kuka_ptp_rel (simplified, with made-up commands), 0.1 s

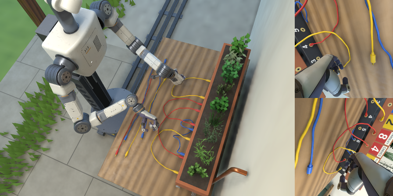R joints 12 23 -41 109 -31 -79 -16, 530 -232 95, 36 -83 -43, 83 49 -25, 15, tips 17 25 107, 17 68 108, 7 43 74, -10 40 66, -21 39 60. L joints 23 8 -30 91 -14 -96 -39, 545 211 62, 3 82 -57, -62 46 64, 15, tips 17 -25 107, 17 -68 108, 6 -43 74, -10 -40 66, -21 -39 60. Torso joints 779. Base. Camera 799 -553 1422, -26 35 -90, 91 40 -10

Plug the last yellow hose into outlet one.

R: PTP_REL {A1 -1.58, A2 0.73, A3 1.59, A4 0.66, A5 -0.10, A6 -0.30, A7 2.28}
R: GRIP(15.6)
L: PTP_REL {A1 -1.44, A2 0.46, A3 -0.32, A4 2.11, A5 -0.94, A6 0.35, A7 4.30}
L: GRIP(15.7)
